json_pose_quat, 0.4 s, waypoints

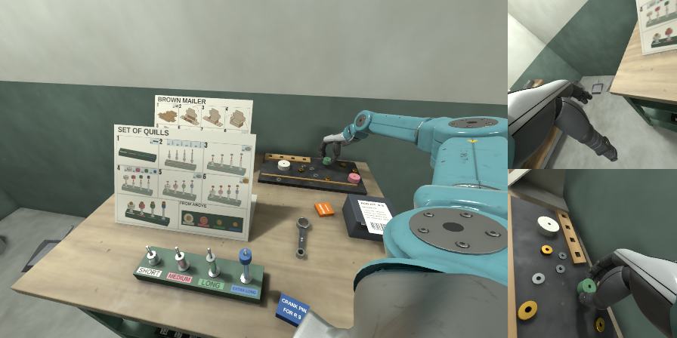R 397 -746 877, 1 0 -100, 94 -33 1, 25, tips 16 26 125, 24 65 125, 7 65 126. L 516 235 1001, 0 0 -100, -100 0 0, 96, tips 15 12 123, 21 -106 124, 4 -106 125. Base. Head -46 36. Camera 157 -63 1309, 56 -58 -59, -72 -70 0
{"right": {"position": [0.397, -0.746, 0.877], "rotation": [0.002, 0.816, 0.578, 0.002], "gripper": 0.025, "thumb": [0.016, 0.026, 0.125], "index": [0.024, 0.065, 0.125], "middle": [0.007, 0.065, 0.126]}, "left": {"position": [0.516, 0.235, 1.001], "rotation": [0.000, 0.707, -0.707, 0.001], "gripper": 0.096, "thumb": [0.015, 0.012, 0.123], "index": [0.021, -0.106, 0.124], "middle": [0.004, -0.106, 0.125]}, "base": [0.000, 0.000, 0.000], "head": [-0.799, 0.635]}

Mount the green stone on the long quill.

{"right": {"position": [0.393, -0.655, 0.905], "rotation": [0.000, 0.655, 0.756, 0.001], "gripper": 0.010, "thumb": [0.017, 0.041, 0.121], "index": [0.023, 0.060, 0.124], "middle": [0.006, 0.058, 0.123]}, "left": {"position": [0.516, 0.236, 1.001], "rotation": [0.000, 0.707, -0.707, 0.000]}, "base": [0.001, 0.000, -0.001], "head": [-0.796, 0.635]}
